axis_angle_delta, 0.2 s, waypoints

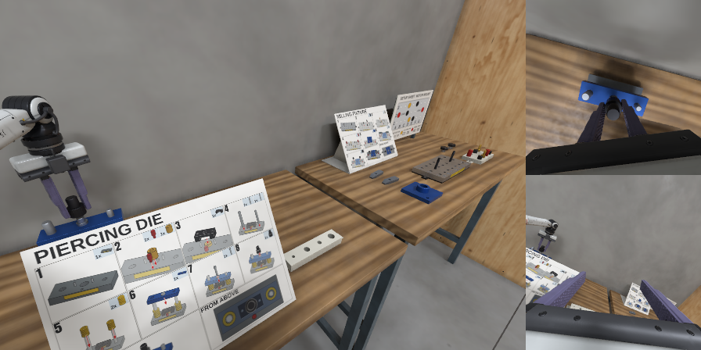R 372 -129 1395, 67 74 -7, 69 -59 42, 128. L 353 717 1036, 0 0 -100, 99 -12 0, 37. Base. Head 28 28. Camera 151 43 1402, 78 41 -47, 47 -88 0

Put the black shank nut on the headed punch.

right position: 0.0 0.0 0.1
left position: 0.0 0.0 -1.4; gripper: 0.0
base: 0.0 0.0 0.0
